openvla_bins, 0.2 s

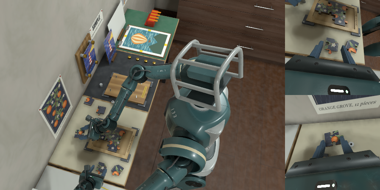R -334 214 1472, -79 30 54, 7 -82 57, 48. L -225 386 1366, 21 -24 95, 96 25 -15, 58. Base. Camera 1391, 2 -56 -83

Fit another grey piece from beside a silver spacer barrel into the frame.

156 125 120 129 106 96 93 128 128 128 128 128 128 135 128 128 128
